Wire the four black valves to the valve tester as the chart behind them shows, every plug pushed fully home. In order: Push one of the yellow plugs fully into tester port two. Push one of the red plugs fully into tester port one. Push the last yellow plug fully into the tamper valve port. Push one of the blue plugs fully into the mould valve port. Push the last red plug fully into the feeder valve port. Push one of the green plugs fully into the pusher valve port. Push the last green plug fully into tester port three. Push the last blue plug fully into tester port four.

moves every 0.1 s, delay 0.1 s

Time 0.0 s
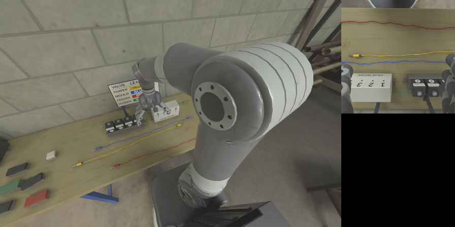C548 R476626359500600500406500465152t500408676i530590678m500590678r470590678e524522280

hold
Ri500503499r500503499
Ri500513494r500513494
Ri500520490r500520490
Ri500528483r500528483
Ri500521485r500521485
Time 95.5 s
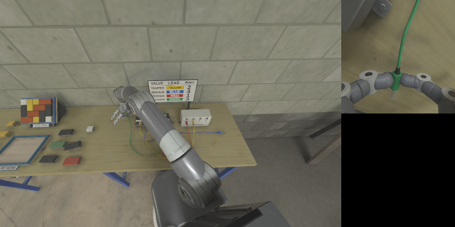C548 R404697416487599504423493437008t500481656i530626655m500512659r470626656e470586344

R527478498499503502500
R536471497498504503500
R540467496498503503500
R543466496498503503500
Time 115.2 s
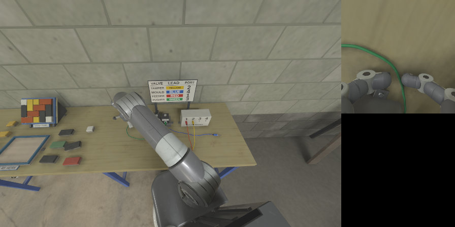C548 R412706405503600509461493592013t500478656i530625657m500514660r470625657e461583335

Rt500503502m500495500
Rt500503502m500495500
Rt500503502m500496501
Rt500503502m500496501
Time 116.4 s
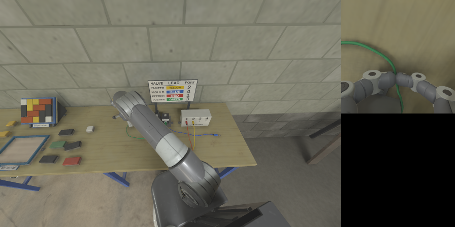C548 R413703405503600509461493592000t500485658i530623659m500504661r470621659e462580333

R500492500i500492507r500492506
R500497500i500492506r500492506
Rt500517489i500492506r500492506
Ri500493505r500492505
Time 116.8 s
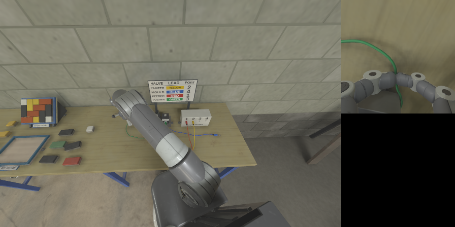C548 R412701405503600509461493592000t500486658i530613667m500504661r470612667e462579333

R499500500i500493505r500492505
R493500502i500496502m500473478r500492505
R485499504r500492505
R478498505500501500500i500500499r500493504
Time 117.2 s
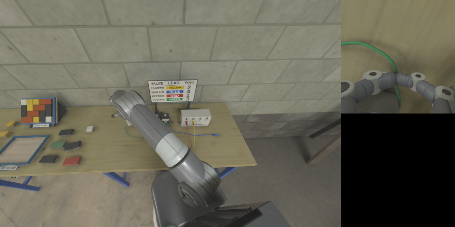C548 R409701405503600509461493592000t500486658i530604673m500504661r470602673e461582333

R474498506
R472498506
R472498505r500498501
R472498501500499500500
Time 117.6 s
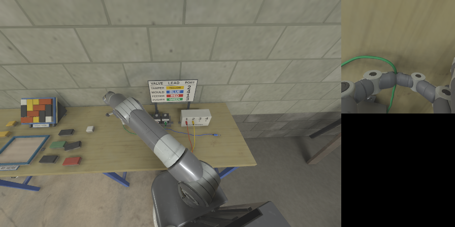C548 R397700408504600509462493592000t500486658i530602674m500504661r470598675e457594334

R473498495500497500500
R475498488500494501500
R478498481500492501500r500499500
R482497474501490500500
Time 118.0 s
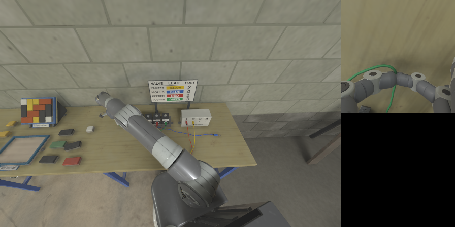C548 R386699403503600509455493589000t500486658i530602674m500504661r470597676e453600332

R485497469501489500500r500499500
R489497466500489500500r500498500
R492498466500488500500
R493499465501488499500
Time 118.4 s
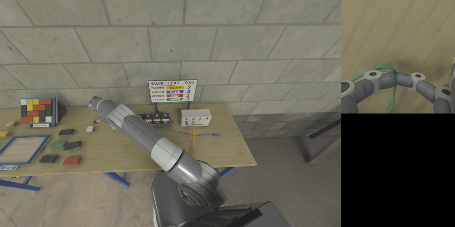C548 R381698389501599510440493579000t500486658i530602674m500504661r470594676e451590324

R495499464501488498500
R498499463501488498500e496479478
R500499463501488498500e498478477
R502500463502488499500e499478478
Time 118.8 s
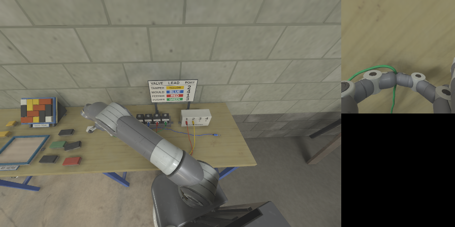C548 R380697373502599513426493567000t500486658i530602674m500504661r470594676e449580315

R503501463502488499500
R505502462502489498500
R506502463502489498500
R507503464503490499500
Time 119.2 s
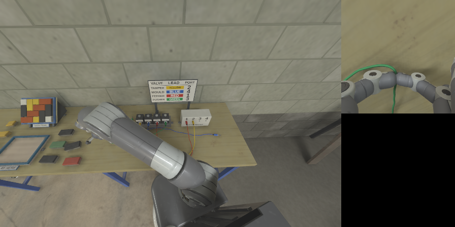C548 R382698356501599516415492552000t500486658i530602674m500504661r470594676e450571305

R508503466503490500500
R510504467503491500500
R511505468503492499500
R511505468503491499500
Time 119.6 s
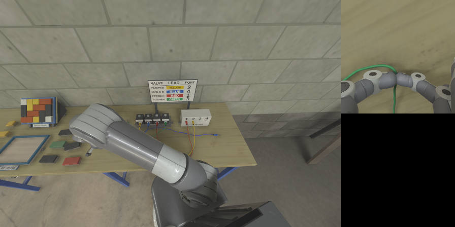C548 R386700342498598521409490539000t500486658i530602674m500504661r470594676e451564295

R511504469502492500500
R510504474502493501500
R507503481502495500500
R504502490501497500500
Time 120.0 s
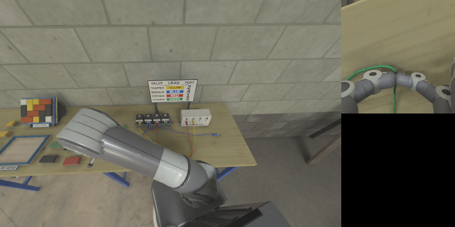C548 R390702330495597525405488528000t500486658i530602674m500504661r470594676e452560287

R500500497500499500500
hold
R500500501
hold
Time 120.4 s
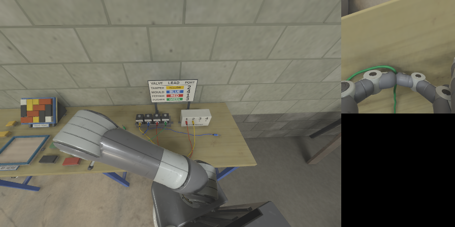C548 R390702330495597525405488527000t500486658i530602674m500504661r470594676e452560287

hold
hold
hold
hold
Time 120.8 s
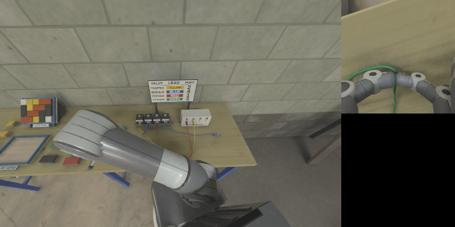C548 R390702330495597524405488528000t500486658i530602674m500504661r470594676e452560287

R501502500t500514490i500503498m500477481r500503499
R501505500t500502497i500513491m500494491r500512494
R500506500t500489500i500520485m500515497r500522488
R500505500t500485500i500519487m500523499r500521487
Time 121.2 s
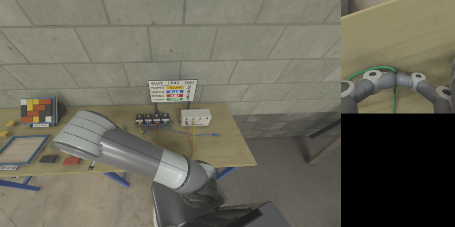C548 R390704330495597524405488528000t500485657i530608670m500506658r470606671e451561287

Rt500483501m500524501r500516489
R500499500t500491501i500506495m500513502r500511491
R500493500t500494501i500507494
R501486501t500497501
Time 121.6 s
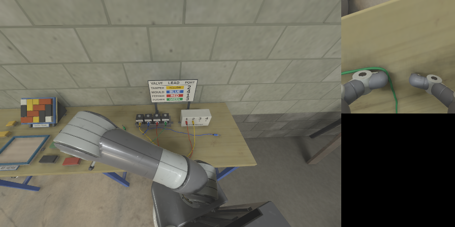C548 R390703330495597524405488528034t500471658i530621660m500528660r470623658e452560287

R502479504500499500500t500499500m500499500
R502476509500496500500t500501500i500501499
R504481520499491500500
R507488530498486500500
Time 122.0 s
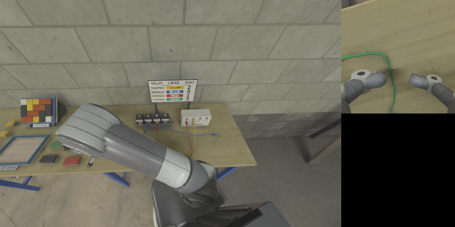C548 R391694334493597524403488521034t500470658i530625657m500527660r470624657e457555291

R508492537498484499500
R508494537498483499500
R508495536498483499500
R508496535498483499500
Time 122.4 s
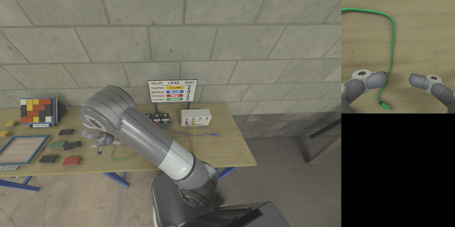C548 R394691350489598519401490496034t500471658i530625657m500527660r470624657e464553306

R508498534498482499500
R507500533498482500500
R507503533498483499500
R508504535498483499500
